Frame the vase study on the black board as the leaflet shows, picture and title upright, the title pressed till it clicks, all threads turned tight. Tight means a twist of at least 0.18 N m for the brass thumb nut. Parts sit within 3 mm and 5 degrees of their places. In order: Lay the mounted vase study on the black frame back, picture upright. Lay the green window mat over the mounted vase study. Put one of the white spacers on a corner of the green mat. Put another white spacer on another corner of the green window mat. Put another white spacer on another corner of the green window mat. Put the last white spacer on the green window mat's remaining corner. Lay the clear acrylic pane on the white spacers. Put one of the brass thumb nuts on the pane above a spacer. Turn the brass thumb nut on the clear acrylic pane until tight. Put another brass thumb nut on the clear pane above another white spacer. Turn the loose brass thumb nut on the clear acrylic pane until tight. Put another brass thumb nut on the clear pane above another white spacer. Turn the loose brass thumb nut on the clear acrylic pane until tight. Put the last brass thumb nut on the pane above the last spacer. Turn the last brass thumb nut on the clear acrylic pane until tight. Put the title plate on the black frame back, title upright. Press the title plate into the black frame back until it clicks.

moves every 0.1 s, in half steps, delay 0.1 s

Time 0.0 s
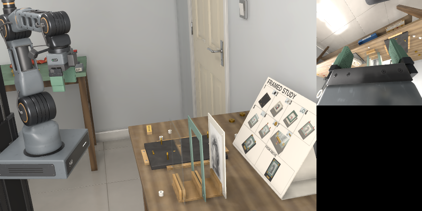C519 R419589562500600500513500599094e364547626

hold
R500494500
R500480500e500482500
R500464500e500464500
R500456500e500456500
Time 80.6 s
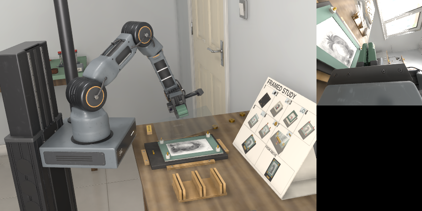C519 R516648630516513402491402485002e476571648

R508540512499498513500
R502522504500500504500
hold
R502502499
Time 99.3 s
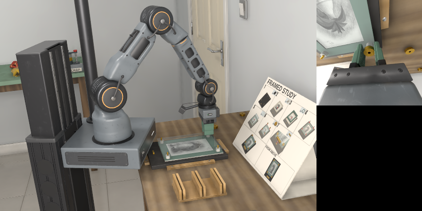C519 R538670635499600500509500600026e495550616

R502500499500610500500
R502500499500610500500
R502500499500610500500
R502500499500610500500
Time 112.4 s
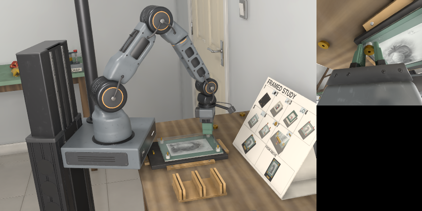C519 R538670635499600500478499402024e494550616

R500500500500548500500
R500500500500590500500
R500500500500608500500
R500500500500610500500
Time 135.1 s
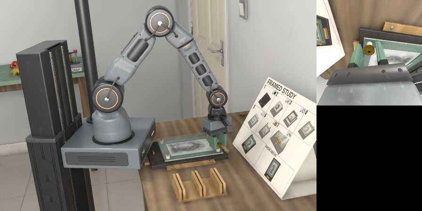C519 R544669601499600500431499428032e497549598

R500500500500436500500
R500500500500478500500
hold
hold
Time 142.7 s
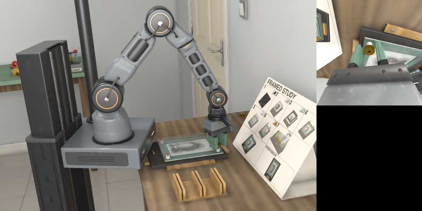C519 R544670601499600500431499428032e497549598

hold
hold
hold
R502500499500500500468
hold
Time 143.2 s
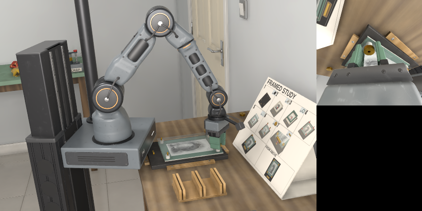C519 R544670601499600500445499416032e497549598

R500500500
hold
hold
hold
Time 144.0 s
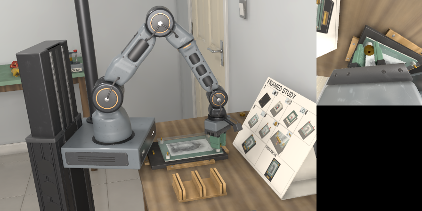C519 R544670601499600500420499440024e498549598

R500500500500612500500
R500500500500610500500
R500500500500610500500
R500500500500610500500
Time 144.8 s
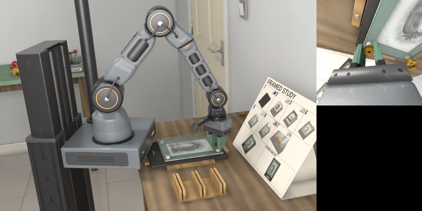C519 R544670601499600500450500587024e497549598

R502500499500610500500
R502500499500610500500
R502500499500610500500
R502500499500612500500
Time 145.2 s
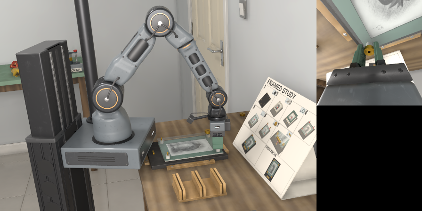C519 R544670601499600500531500595024e497549598

R502500499500612500500
R502500499500612500500
R502500499500610500500
R502500499500610500500
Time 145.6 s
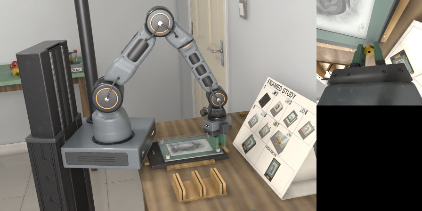C519 R544670601499600500596501529024e497549598

R501500497500612500500
R499500498500610500500
R499500498500610500500
R499500498500612500500
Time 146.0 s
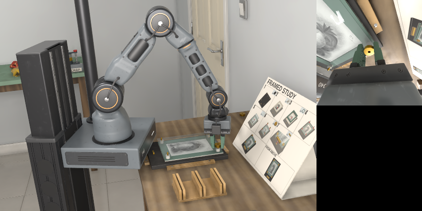C519 R544670601500600500590501457024e497549598

R499500498500610500500
R499500498500610500500
R499500498500586500500
R499500498500540500500
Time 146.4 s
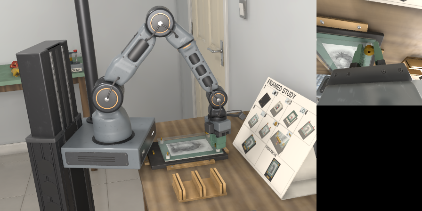C519 R544670601500600500530500405024e498549598

R499498498500510500500
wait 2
R500498500500500500510
R500498500500500500508
hold
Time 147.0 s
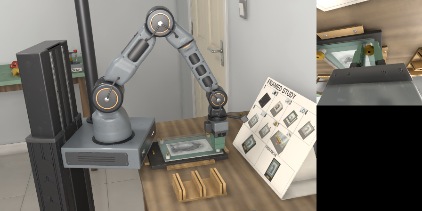C519 R544670601500600500520500402024e497549598

hold
hold
hold
R500502500500474500500
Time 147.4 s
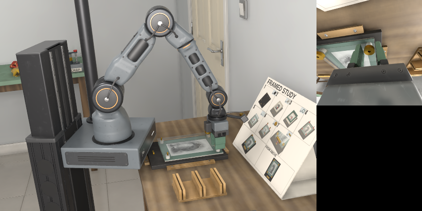C519 R544670601500600500520500402032e497549598

R500502500500428500500
R500500500500398500500
R498498501500388500500
R500500500500388500500
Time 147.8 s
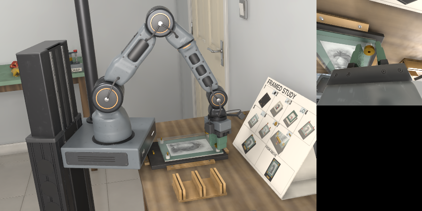C519 R544670601500600500569500428032e497549598

R500500500500388500500
R500500500500388500500
R500500500500388500500
R500500500500388500500
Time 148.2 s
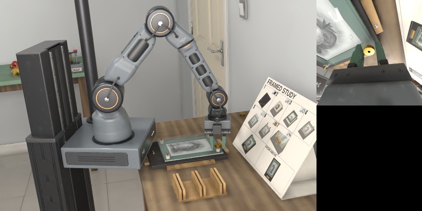C519 R544670601499600500599501516032e497549598

R500500500500386500500
R499500498500388500500
R500500500500388500500
R500500500500388500500
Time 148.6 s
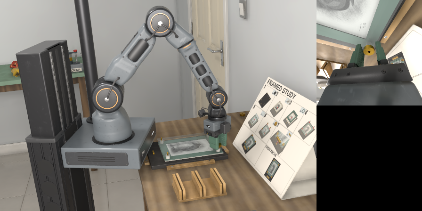C519 R544670601499600500561500579032e497549598

R500500500500388500500
R500500500500388500500
R500500500500388500500
R500500500500388500500
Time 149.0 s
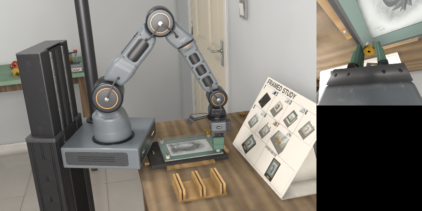C519 R544670601500600500480500598032e497549598

R500500500500388500500
R500500500500388500500
R500500500500388500500
R500500500500388500500
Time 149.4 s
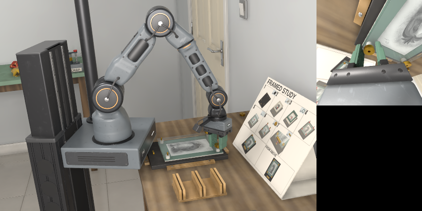C519 R544670601500600500413500549032e497549598

R500500500500388500500
R500500500500414500500
R499500498500458500500
hold
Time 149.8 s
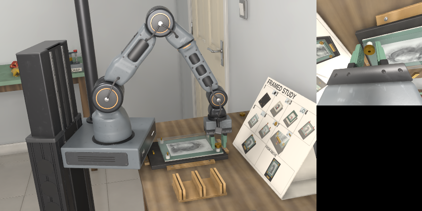C519 R544670601499600500402499481032e498549598

R500498500
hold
R500500500500500500468
hold
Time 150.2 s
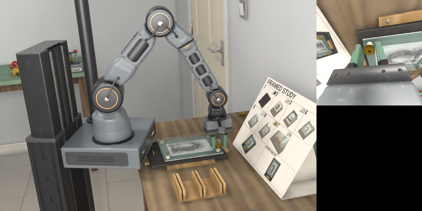C519 R544670601499600500402499479032e497549598

hold
hold
hold
hold
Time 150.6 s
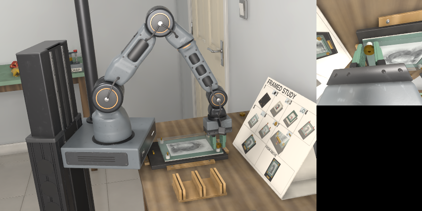C519 R544670601499600500402499480024e497549598

R500500500500526500500
R500500500500570500500
R500500500500600500500
R500500500500608500500
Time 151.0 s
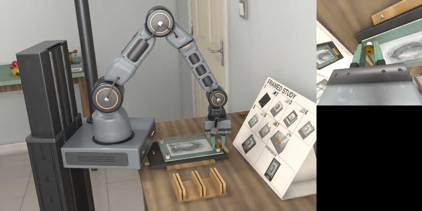C519 R544670601500600500403500524024e497549598

R500500500500608500500
R500500500500608500500
R500500500500610500500
R500500500500608500500
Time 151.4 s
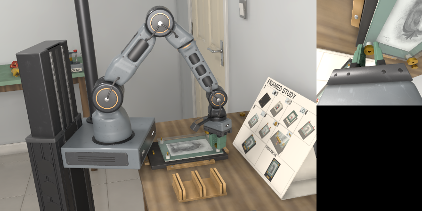C519 R544670601500600500462500593024e497549598

R500500500500608500500
R500500500500608500500
R500500500500608500500
R500500500500610500500
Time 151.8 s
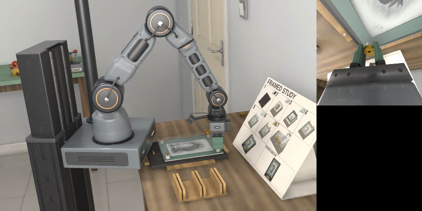C519 R544670601500600500533500594024e497549598

R500500500500610500500
R500500500500610500500
R500500500500610500500
R500500500500610500500
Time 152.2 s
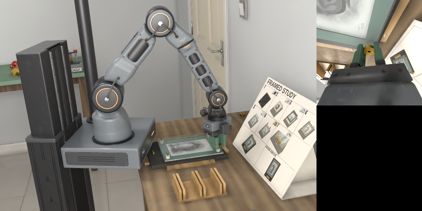C519 R544670601500600500592500539024e497549598

R500500500500598500500
R500500500500582500500
R500500500500556500500
R500500500500526500500
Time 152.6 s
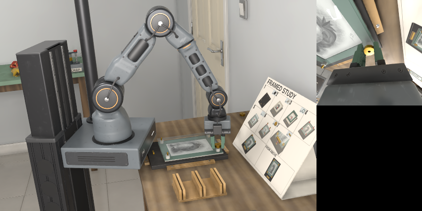C519 R544670601500600500598500480024e498549598

hold
hold
R500500500500502500512
hold
hold
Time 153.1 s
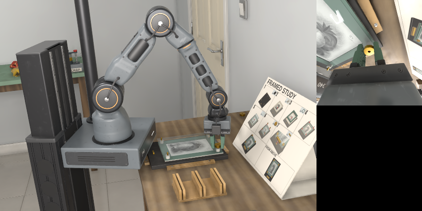C519 R544670601500600500597500478025e498549598

hold
hold
hold
R502484504500498500510
R504468509502494499500
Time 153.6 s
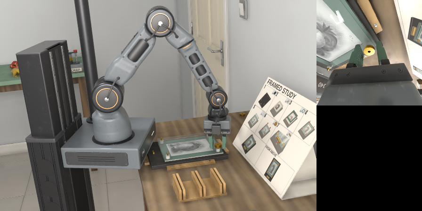C519 R544670601499600500597501477040e497548598

R513462529504478498500
R523466551505460496500
R535480577506440493500
R543496595505426491500
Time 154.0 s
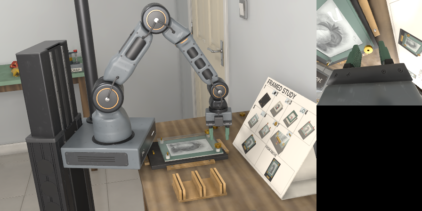C519 R548662609502600503600498500046e494546603

R546504602506422489500
R545506605506420489500
R544504603505420487500
R547504604504420485500
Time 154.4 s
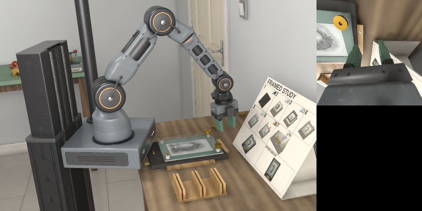C519 R557662632506599509582490556046e499552612

R547506604503420483500
R545506605503420481500
R544504603500420480500
R547504604499420478500
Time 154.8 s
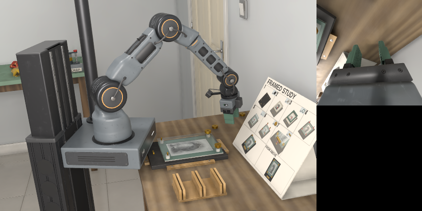C519 R568663658512598517526481595046e503560622

R547506604498420477500
R546506602498422477500
R547504604497422475500
R547504604497424473500
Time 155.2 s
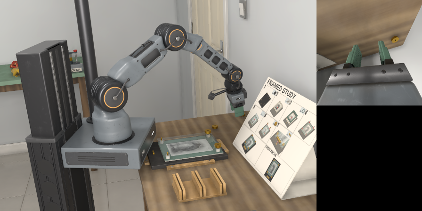C519 R577664678516596523471483594046e507574632

R544506598497428473500
R541504591495432474500
R531504569497448479500
R522504543498468486500
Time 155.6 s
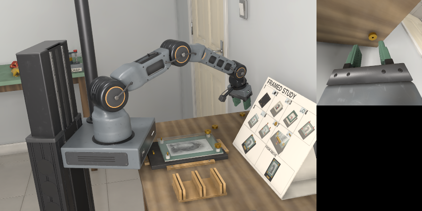C519 R586665699520594529425496566046e510592639

R511502519499484492500
R505500506
hold
hold
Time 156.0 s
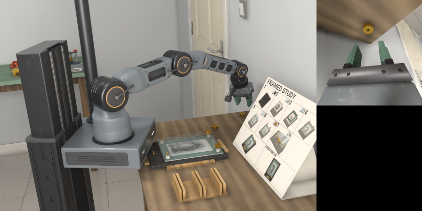C519 R588665703521593530418500558046e511597641

hold
hold
R497510499
R497524499
R496540500
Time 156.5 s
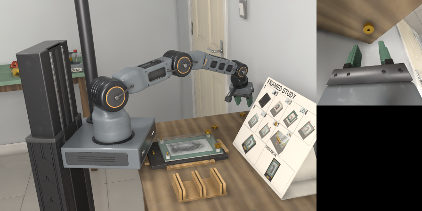C519 R588667703521593530419500558046e511597641

R496548500
R498542501
R498534501
R498522501
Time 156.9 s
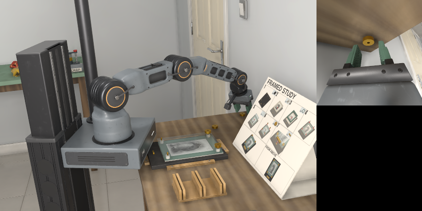C519 R587677703521593530419500558046e511603641

R500512500
hold
hold
hold
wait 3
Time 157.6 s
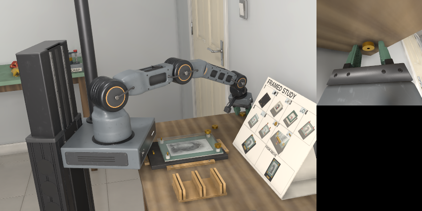C519 R587678703521593530419500558046e511604641

hold
R500502500500500500460
R500500500500500500460
R500500500500500500460
R500500500502500499460
R502500499502500499466
hold
